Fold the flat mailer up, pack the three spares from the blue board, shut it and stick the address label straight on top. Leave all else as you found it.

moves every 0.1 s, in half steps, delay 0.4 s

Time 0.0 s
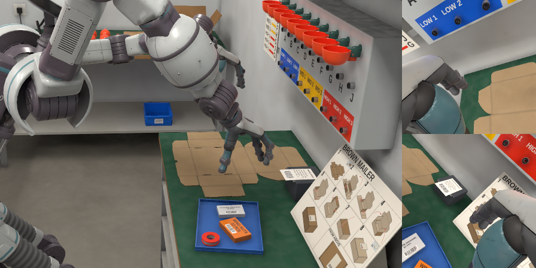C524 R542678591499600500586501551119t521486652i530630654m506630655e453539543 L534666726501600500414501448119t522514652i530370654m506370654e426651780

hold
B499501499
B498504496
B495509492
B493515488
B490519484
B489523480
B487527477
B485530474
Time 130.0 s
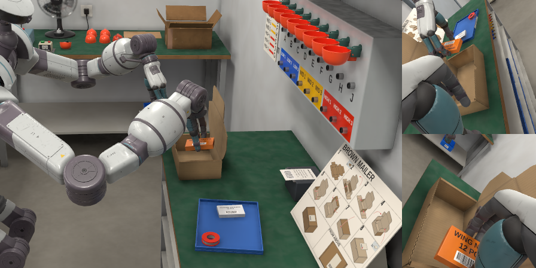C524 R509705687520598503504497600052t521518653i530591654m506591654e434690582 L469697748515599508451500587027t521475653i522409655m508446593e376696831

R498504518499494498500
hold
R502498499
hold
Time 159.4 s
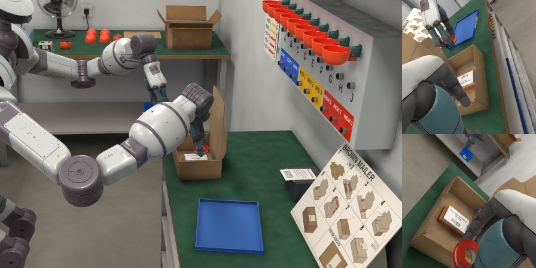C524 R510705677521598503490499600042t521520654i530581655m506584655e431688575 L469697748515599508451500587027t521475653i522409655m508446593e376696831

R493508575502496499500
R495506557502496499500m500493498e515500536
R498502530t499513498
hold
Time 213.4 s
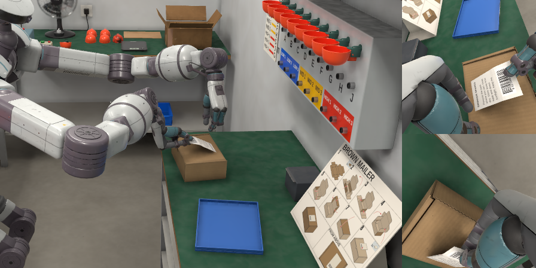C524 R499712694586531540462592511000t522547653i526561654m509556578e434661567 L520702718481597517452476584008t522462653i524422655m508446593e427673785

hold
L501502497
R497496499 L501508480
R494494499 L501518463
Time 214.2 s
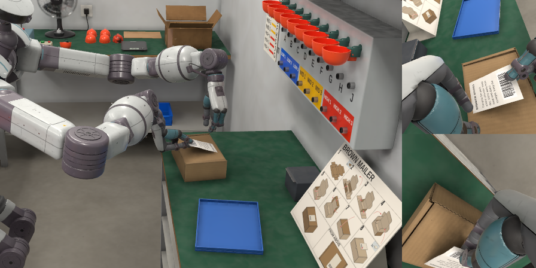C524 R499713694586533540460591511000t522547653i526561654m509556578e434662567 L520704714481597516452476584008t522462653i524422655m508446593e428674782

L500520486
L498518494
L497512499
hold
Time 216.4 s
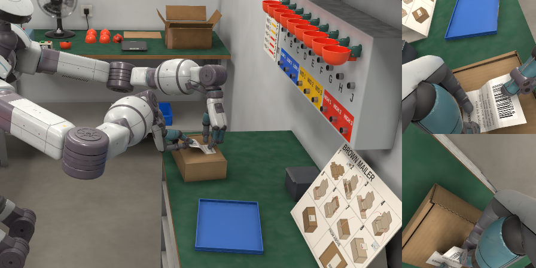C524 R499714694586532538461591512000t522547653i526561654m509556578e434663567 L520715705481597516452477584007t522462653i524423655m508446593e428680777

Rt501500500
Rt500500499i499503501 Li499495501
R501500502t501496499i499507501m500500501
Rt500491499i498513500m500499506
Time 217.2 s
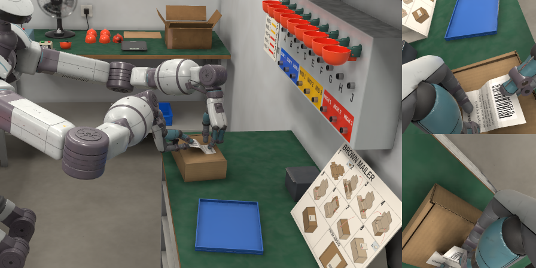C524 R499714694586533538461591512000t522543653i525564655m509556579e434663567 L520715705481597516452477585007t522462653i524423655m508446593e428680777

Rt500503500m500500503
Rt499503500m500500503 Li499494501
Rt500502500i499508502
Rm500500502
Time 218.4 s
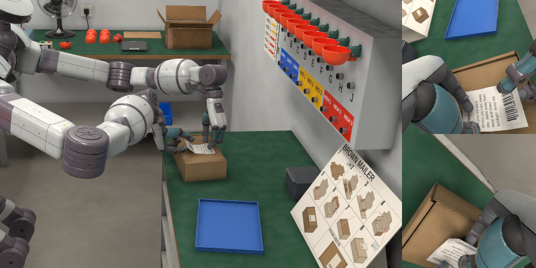C524 R499713694586533538460591511007t522540653i523579655m509555592e434662568 L520715705481597516452477585008t522462653i524422655m508446593e428680777

Ri499503500 Li498492501
Ri499502500
Li498492502
hold
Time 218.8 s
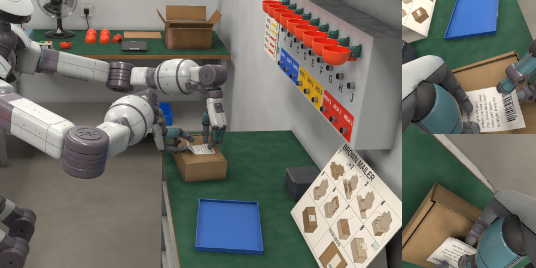C524 R499714694586533538460591511007t522540653i523579656m509555593e434662568 L520715705481597516452477585008t522462653i523422655m508446593e428680777

R500506500i500502500
R494506499i500501500
R485504496
R474504493
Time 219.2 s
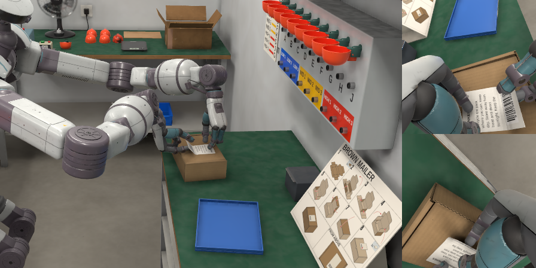C524 R499714694586533538460591511007t522540653i523578655m509555593e434662568 L520715705481597516452477585008t522462653i523422655m508446593e428680777

R461502488i500500499 L501512502503500501500
R450498483
R447504483497500507500i500501500
R443520488496500522500i500499500e495488489
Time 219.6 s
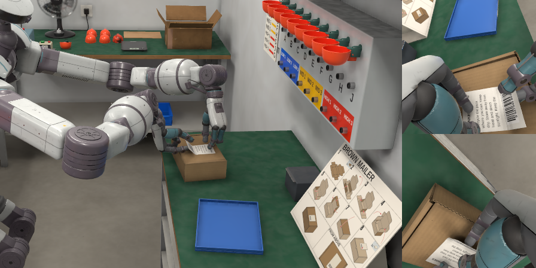C524 R499714694586533538461591511007t522540653i523579656m509555593e434663567 L520715705481597516452477585007t522462653i523422655m508446593e428680777

R455538494492500532500i500498500
R477546501491498537500
R492546506491498537500 Li499492500
R499542506492498534500
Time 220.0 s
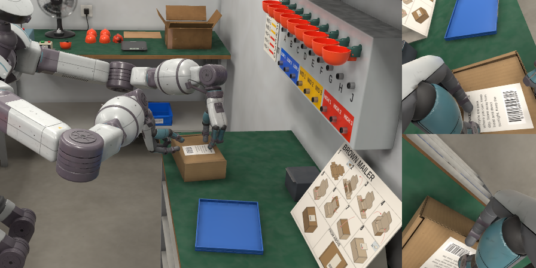C524 R487714691585536538457590510007t522540653i523578655m509555593e431662563 L520714705481597516452477585008t522462653i523422655m508446593e428679777

R504534507493500526500
R516526506
R519518507 Li498493502
R514510503
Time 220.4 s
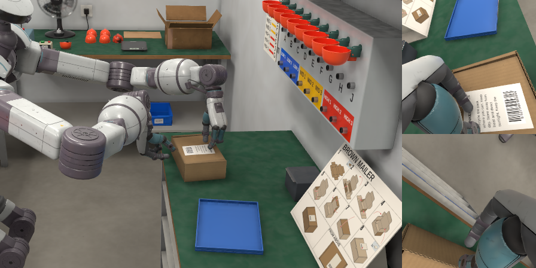C524 R481723690575555536439579506006t522540653i524576655m509555593e433662566 L520715705481597516452477585008t522462653i523421655m508446593e428679777

hold
hold
hold
L498512501501494502500i499494502
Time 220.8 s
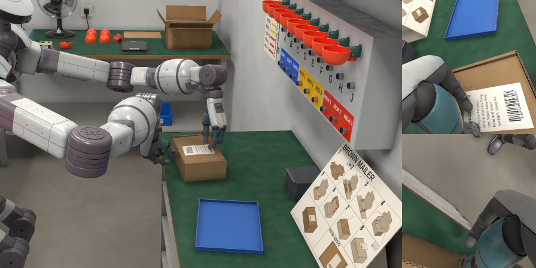C524 R483729692568565535430572504006t522540653i524576655m509555593e435663570 L520715705481597516452476585008t522462653i523421654m508446593e428680777

L498512501501488502500e497500509
L498512501501486502500
L498512501503488501500
L500514500503492501500
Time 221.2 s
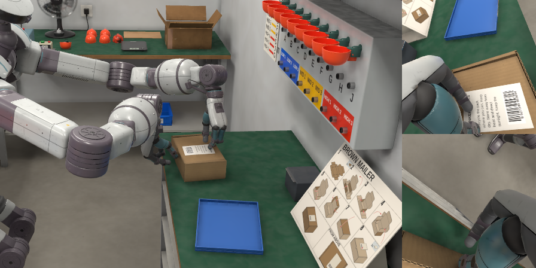C524 R484729692568564535430572504006t522540653i524576655m509555593e436663570 L520715705481597516451476584008t522462653i523421655m508446593e428680777

L500514500
hold
hold
hold
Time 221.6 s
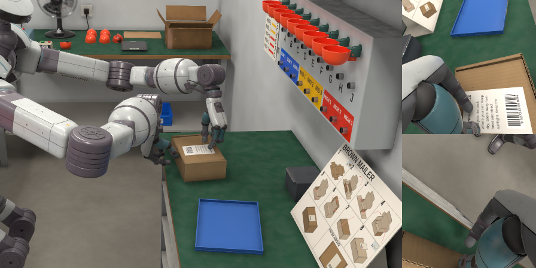C524 R484729692568564535430572504006t522540653i524576655m509555593e436663570 L520714705479597514445476580008t522462653i523421655m508446593e428679779

Li498493500
R503502501
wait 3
L491510501i498493502
L483512500
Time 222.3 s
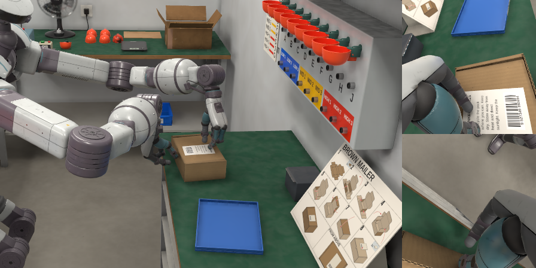C524 R484729692568564535430572504006t522540653i524576655m509555593e436663570 L520715704479597514444476579008t522462653i523422654m508446593e428680779

L473512496
L467514494501500502500i499496501
R502502499 L464516493i499497501
L462516494
L462514494i499498500
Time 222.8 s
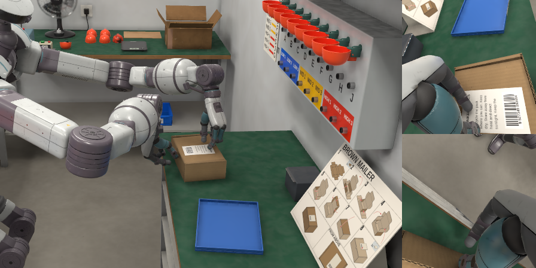C524 R484729692568564535430572504005t522540653i524576655m509555593e436663570 L518714704480597514444477579009t522462653i523419655m508446593e426681781

L461516495i499498500
L462514494
Rt499500500 L463514496i499498500
L465514495
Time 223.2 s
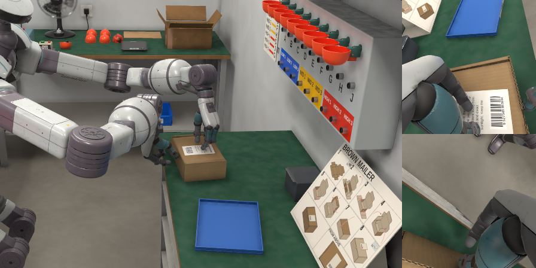C524 R484729692568564535430572504005t522540653i524576655m509555593e436663570 L511715703480597514443477579009t522462653i523419656m508446593e424684785

L468512495i499498501
L471512496i499498501
L474512498e493502512
L484512498
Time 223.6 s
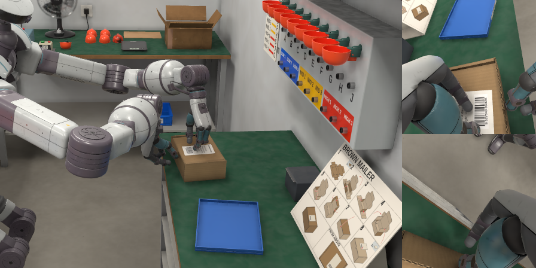C524 R484729692568564535430572504005t522540653i524576655m509555593e436663570 L505715702480597514443477579008t522462653i523420655m508446593e421686788

hold
hold
Rt500499500
R497498499t500497501i500502500 L497504502t500502500i499495501
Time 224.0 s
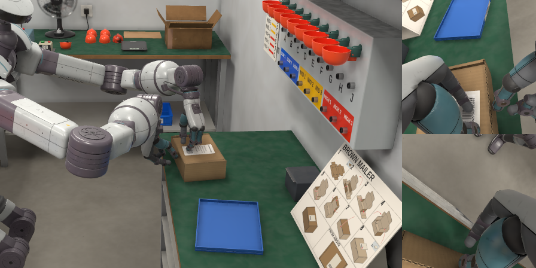C524 R484729692568564535430572504005t521540653i524576655m509555593e436663570 L499715701480597514443477579008t522462653i523422655m508446593e419687791

R476476492t500492501i499506500 L500474507501504502500t500505500i498490500
R456452481t500490500i499509500 L503438515501510502500t500509500i498486500
R463436462t501490500i499510500e479462461 L506416530500514500500t500511500i499489499
R481436447t501490500i499511500 L503420544500516500500t500511500i499493499
R504436437t500492500i499508500 L504434563t500507500
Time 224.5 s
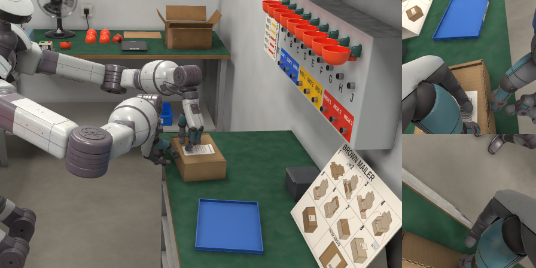C524 R484729692568564535430572504006t521539653i524577655m509555593e436663570 L498715701479597514444477579008t522462653i523422655m508446593e419687791

R514440435499498503500 L503444573501504502500i500499500
R517446440 L503452568
R515454447 L500458558
R511464456 L501466545
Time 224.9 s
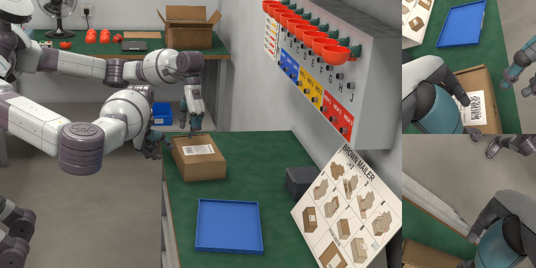C524 R477717685569564535431572504024t522528654i522588655m509555593e431657562 L499701707481597516451477584027t521474653i522408655m509446593e421679793

R509470467 L501476533e493480519
R506484484 L501488519
hold
hold
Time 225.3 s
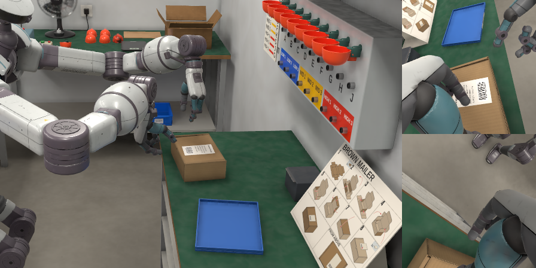C524 R480706672567565535430571503031t521523654i522593655m509555593e424652553 L499690720481597516452476585031t521477653i522406654m508446593e419674799

hold
hold
hold
hold
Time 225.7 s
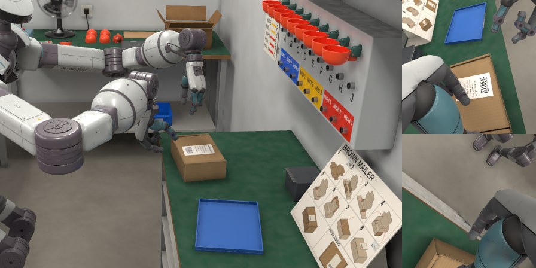C524 R481702668567565535430571503031t521523654i522593655m509555593e422650550 L499687725481597517452476585031t521477653i522406654m508446593e418672802

hold
hold
hold
hold
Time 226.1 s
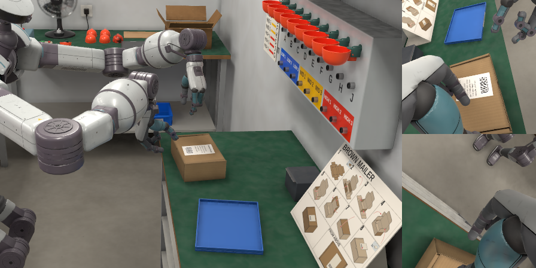C524 R481702668567565535430571503031t521523654i522593655m509555593e422650550 L499687725481597517452476585031t521477653i522406654m508446593e418671802

hold
hold
hold
hold
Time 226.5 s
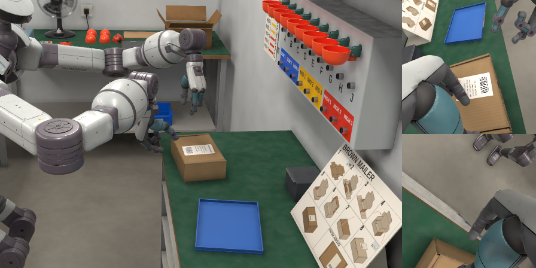C524 R481702668567565535430571503031t521523654i522593655m509555593e422650550 L499687725481597517452476585031t521477653i522406654m508446593e418671802

done
